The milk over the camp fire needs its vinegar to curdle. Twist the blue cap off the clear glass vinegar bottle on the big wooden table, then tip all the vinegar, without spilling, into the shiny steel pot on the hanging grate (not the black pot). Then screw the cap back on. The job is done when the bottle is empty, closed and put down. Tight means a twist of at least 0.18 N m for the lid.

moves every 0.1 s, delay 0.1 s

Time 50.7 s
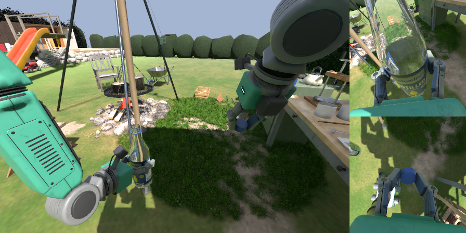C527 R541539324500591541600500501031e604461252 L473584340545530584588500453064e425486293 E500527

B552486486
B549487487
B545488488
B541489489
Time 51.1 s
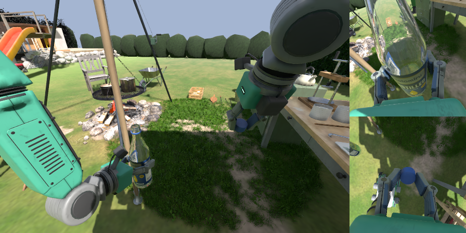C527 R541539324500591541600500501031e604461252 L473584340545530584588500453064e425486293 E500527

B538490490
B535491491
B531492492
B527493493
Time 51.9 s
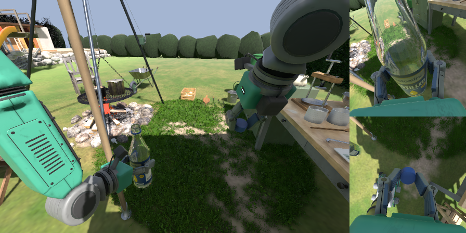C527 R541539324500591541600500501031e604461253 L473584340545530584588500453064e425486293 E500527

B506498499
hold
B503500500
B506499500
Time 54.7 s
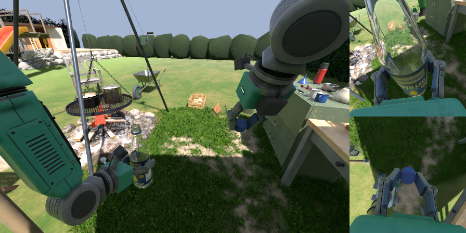C527 R541539325500591541600500501031e604461253 L473584340545530584588500453064e425486294 E500527

B574484507
B574484507
B575484508
B575484508
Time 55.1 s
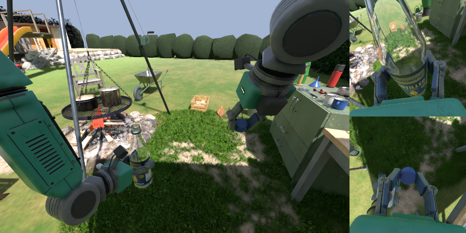C527 R541539325500591541600500501031e604461253 L473583340545530584588500453064e425486294 E500527

B574483508
B573484508
B572484507
B572484507
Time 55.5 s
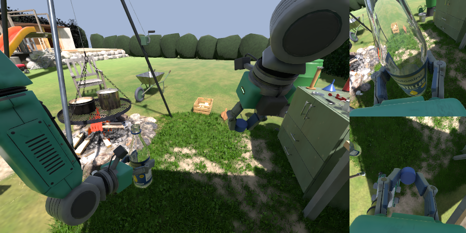C527 R541539325500591541600500501031e603461249 L473583340545530584588500453064e424486290 E500527

B570484507
B569485507
B567486507
B565486507
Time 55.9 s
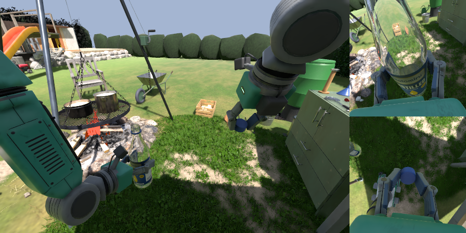C527 R541539324500591541600500501031e604461253 L473583340545530584588500453064e425486294 E500527

B563486507
B561486506
B558487506
B555488506
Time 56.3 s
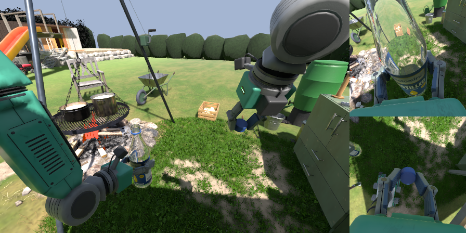C527 R541539324500591541600500501031e604461252 L473584340545530584588500453064e425486293 E500527

B553489506
B550489505
B546490505
B543490504
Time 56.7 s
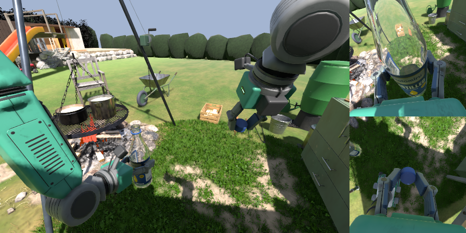C527 R541539324500591541600500501031e603461250 L473584340545530584588500453064e424486291 E500527

B540491504
B536492504
B532493503
B529493503
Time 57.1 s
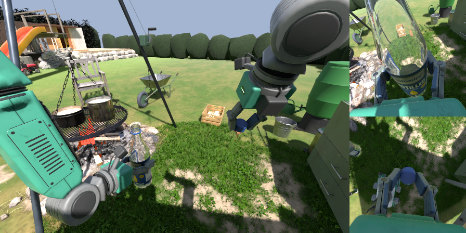C527 R541539324500591541600500501031e604461252 L473584340545530584588500453064e425486293 E500527

B525494503
B521495502
B517497501
B513497501
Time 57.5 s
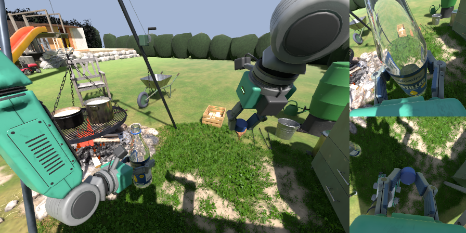C527 R541539324500591541600500501031e604461252 L473583340545530584588500453064e425486293 E500527

B509498501
B505499501
hold
hold
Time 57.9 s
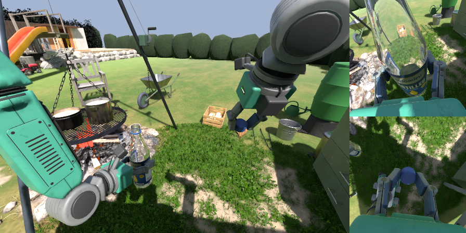C527 R541539324500591541600500501031e604461253 L473583340545530584588500453064e425486294 E500527

hold
hold
hold
hold
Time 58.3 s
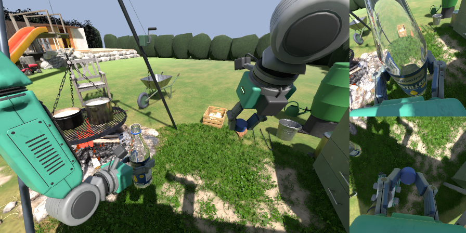C527 R541539325500591541600500501031e604461253 L473584340545530584588500453064e425486294 E500527

B503500500
B508500500
B512500499
B515500499
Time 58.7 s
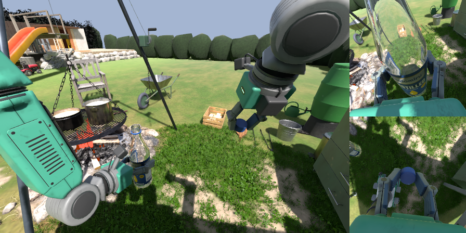C527 R541539325500591541600500501031e604461252 L473584340545530584588500453064e425486293 E500527

B519500499
B524500499
B528500499
B531500499
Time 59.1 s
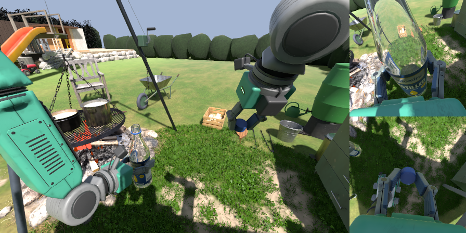C527 R541539325500591541600500501031e604461252 L473583340545530584588500453064e425486292 E500527

B534500499
B538500498
B541500498
B545500498
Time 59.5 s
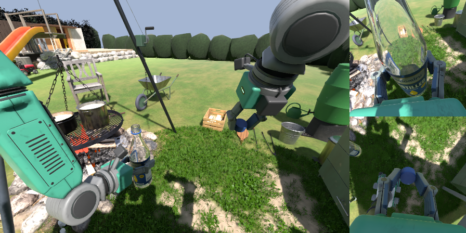C527 R541539325500591541600500501031e604461253 L473583340545530584588500453064e425486294 E500527

B548500498
B551500498
B554500498
B557500498
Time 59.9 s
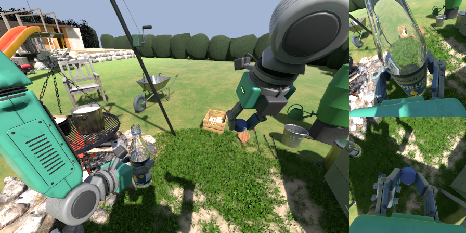C527 R541539325500591541600500501031e604461253 L473583340545530584588500453064e425486294 E500527

B560500498
B562500497
B564500497
B566500497
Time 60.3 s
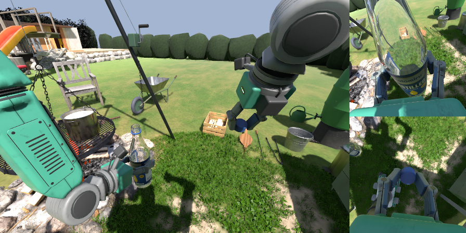C527 R541539325500591541600500501031e604461253 L473583340545530584588500453064e425486294 E500527

B568500497
B570499497
B572499497
B573500497
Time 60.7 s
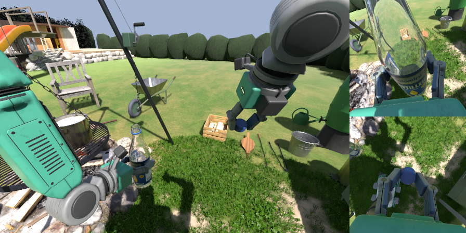C527 R541539325500591541600500501031e604461253 L473583340545530584588500453064e425486294 E500527

B574500497
B575500497
B576500497
B576500497
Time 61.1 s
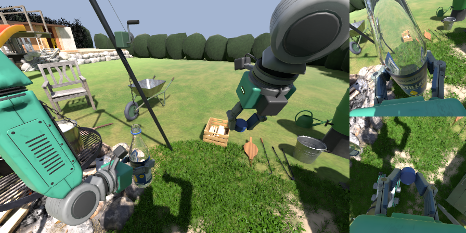C527 R541539325500591541600500501031e604461249 L473583340545530584588500453064e425486290 E500527

B576500497
B576500497
B577500497
B576499497
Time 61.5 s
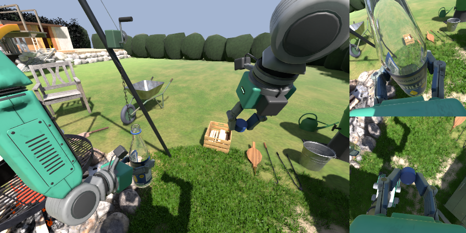C527 R541539325500591541600500501031e604461249 L473583340545530584588500453064e425486290 E500527

B575499497
B575500497
B574500496
B572500496
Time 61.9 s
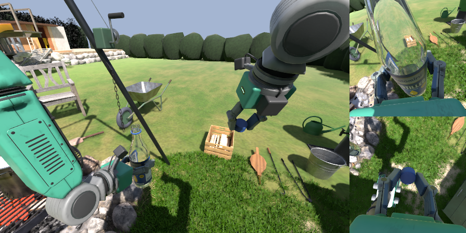C527 R541539325500591541600500501031e604461253 L473583340545530584588500453064e425486294 E500527

B570500497
B569500498
B568500498
B566500497
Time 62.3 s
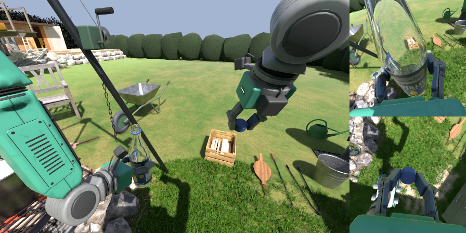C527 R541539324500591541600500501031e604461253 L473583340545530584588500453064e425486294 E500527

B564500497
B561500497
B558500498
B555500498
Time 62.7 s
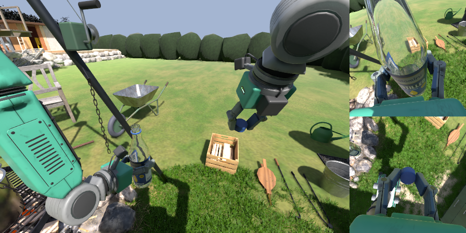C527 R541539324500591541600500501031e604461253 L473584340545530584588500453064e425486294 E500527

B553500498
B550500498
B547499498
B543499498
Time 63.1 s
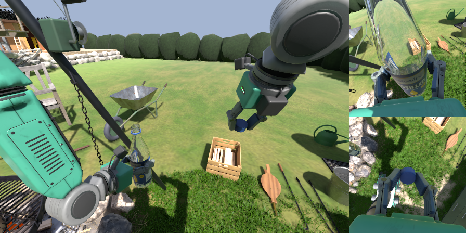C527 R541539324500591541600500501031e604461252 L473584340545530584588500453064e425486293 E500527

B540500498
B537500498
B533500499
B529500499
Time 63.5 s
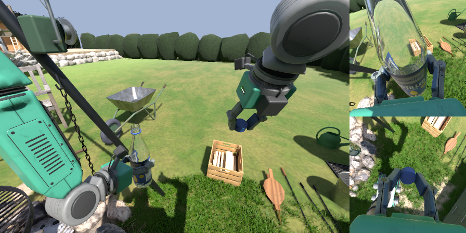C527 R541539324500591541600500501031e604461252 L473584340545530584588500453064e425486293 E500527

B525500499
B522500499
B518500499
B514500499
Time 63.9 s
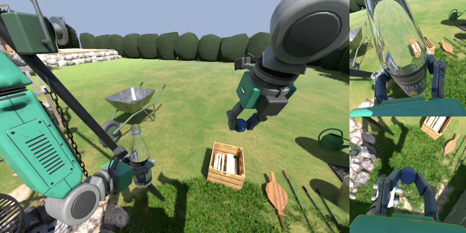C527 R541539324500591541600500501031e604461252 L473584340545530584588500453064e425486293 E500527

B509500500
B505500500
hold
hold
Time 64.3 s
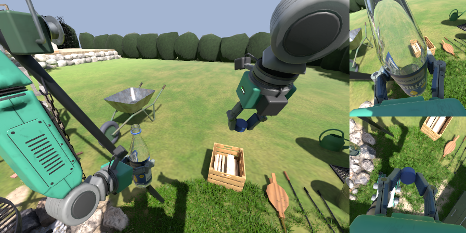C527 R541539324500591541600500501031e604461253 L473583340545530584588500453064e425486294 E500527

hold
hold
R499499499500499500500e503504506 L493499501500498500500
R498499500500497500500e506507510 L484501503500496501500
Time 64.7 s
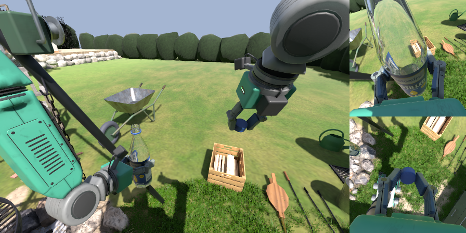C527 R541539325500591541600500501031e605461253 L472584340544530585589500454064e425486294 E500527

R497498501500495500500e509509512 L471503506499494501500
R496498501499493500500e509510513 L460504509499491502500
R494498502499491500500e508510513 L449507513499489502500
R493498502499489500500 L442508515499487502500
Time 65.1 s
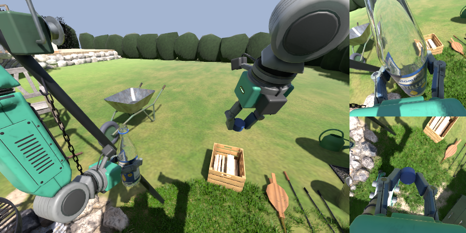C527 R539539326495592540599500511031e608465258 L455587345533532589594502465064e417487294 E500527

R493499503499489500500 L439509514499486503500
R493499502499489500500 L439508513499486503500
R494498502500489500500 L439508510499486503500
R494498502500489500500 L439508505499486503500
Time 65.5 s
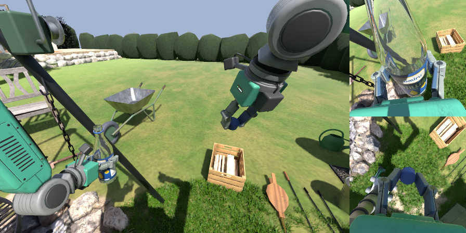C527 R537539327489592537596500528031e611468261 L429591351513534593599505484064e408489293 E500527

R494498502499489500500 L439507499499486503500
R494499502499488499500 L439506495499486503500
R495499503499489499500 L439506492499486503500
R494498503499489500500 L439506491499486503500
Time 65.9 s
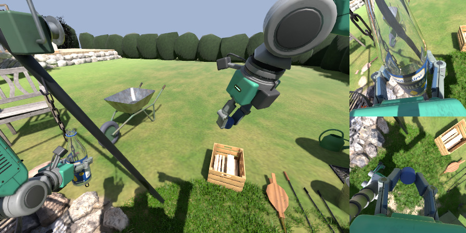C527 R534539329484593533590500544031e612471265 L403595350493536593600509504064e398491292 E500527

R494499502499489500500e504511514 L439506489498487502500
R495499502500489500500 L439506487498487502500
R495499502500489500500 L441505483499486503500
R495498502499489500500e497505508 L443505478499486503500
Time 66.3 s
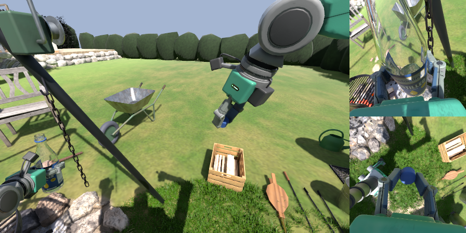C527 R531539331479593529581500558031e614475270 L376600345474538589596513523064e389494289 E500527

R496498502499489499500 L445504474499486503500
R496499502499489499500 L447504470499487503500
R496499502500489500500 L448503467499487503500
R496499502500489500500 L448503466499487503500
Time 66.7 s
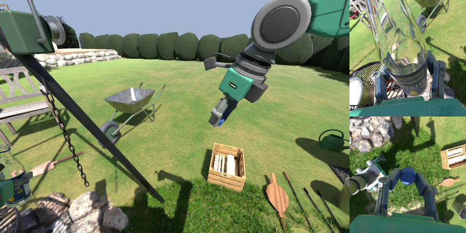C527 R529539332475594524569500572031e613477273 L349603331453538580588517543064e380497285 E500527

R496498502500489500500 L449503465499486503500e479508489
R495499502499489499500 L451503464498486503500
R495499503499489499500 L454503461498487503500
R496499503500489499500 L457503457499487503500
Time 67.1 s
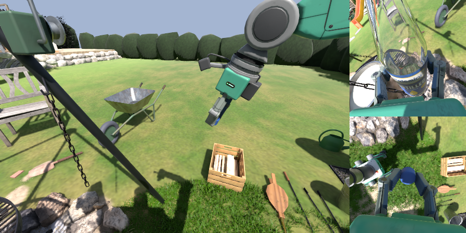C527 R526539334473595519558500582031e612480277 L330605317439537570579521558064e372500280 E500527

R497499502500489500500 L460502452499487503500
R496498501500489500500 L463501449499487503500
R496498502500489499500 L464501448499486503500
R496499503499489499500 L465502448499486503500
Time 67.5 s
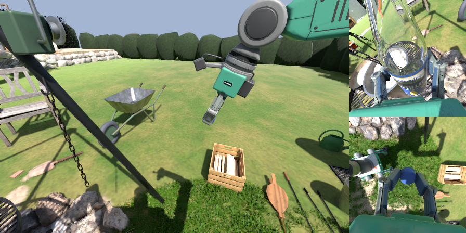C527 R524539336472595513541500591031e611482281 L311608293423535554563526573064e365504275 E500527

R495499503499489499500e493511514 L467501448499487503500
R496499503500489499500 L469501446498487503500
R496499502500489500500 L474501443498486502500e484511483
R496499502500489500500 L478501441499486502500
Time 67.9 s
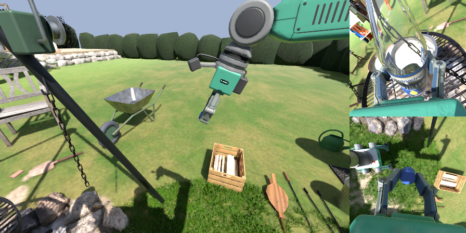C527 R522539337471595508528500596031e609486285 L300610273414534539549529582064e358509268 E500527

R496499502500489499500 L483500440499487503500
R496499503500489499500 L486500439499487503500
R496498503500489499500 L487500438498487503500
R496498502500489499500 L488500439498487503500
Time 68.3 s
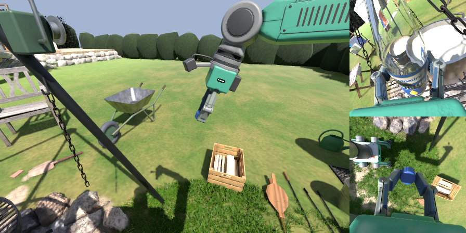C527 R519539339472596503511500599031e606488289 L292611247407531521531532589064e352514262 E500527

R496499502500490500500 L489499445499488502500
R498499501500492500500 L491499454499490502500
R499499501500495500500 L494498467499493502500e492507487
R500499500500496500500 L498498479499495501500
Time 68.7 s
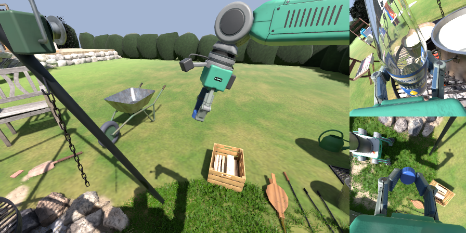C527 R517539340472596499498500600031e603490291 L288612226404528506516534593064e348519256 E500527

L500497489
hold
hold
hold
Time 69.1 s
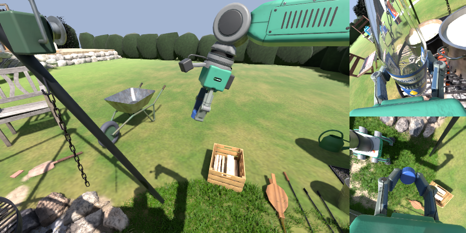C527 R517539340472596499497500600031e603490292 L287612225404528505515535593064e347519255 E500527

hold
hold
R503499499
R504499500 L502496500
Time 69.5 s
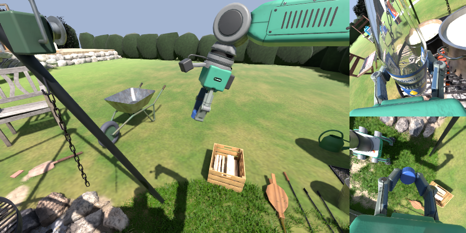C527 R517540340472596499497500600031e603490292 L287612225404528505515535593064e348519255 E500527

hold
hold
hold
R501498498 L496498500499500501500
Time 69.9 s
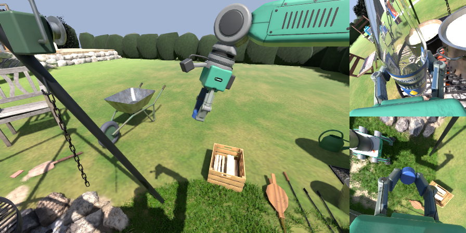C527 R518540341472596499497500600031e603490292 L287612225404528505515535593064e348519255 E500527

L490499501496500501500
L480501501493500501500
L472502502490500502500
L464504503487500502500
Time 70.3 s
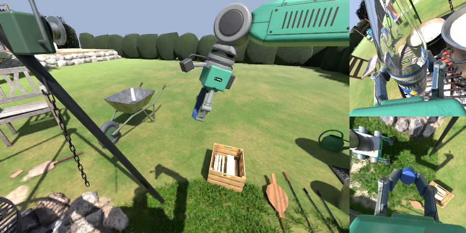C527 R518539341472596499497500600031e603490292 L277614227403526502514546588064e347522256 E500527

L460505503485500502500
L458504503485500502500
L460504504485500502500
L467503505484500502500e494520492
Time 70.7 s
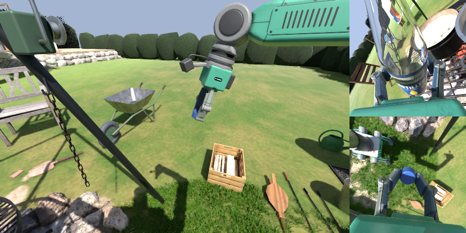C527 R518539340472596499497500600031e603490292 L261617228403523497512563577064e345530255 E500527

L475501506484500503500
L485499507484500503500
L494497509484500502500
L500496509485500502500
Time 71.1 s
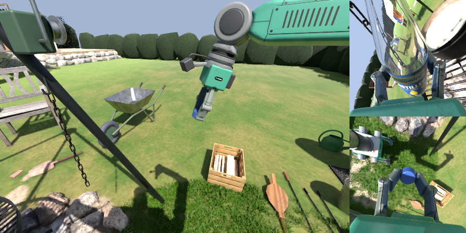C527 R518539340472596499497500600031e604490292 L253618232402518492509580560064e345535255 E500527

L503496509485500503500
L504496508485500503500
L503496508485500502500
L502496508486500502500
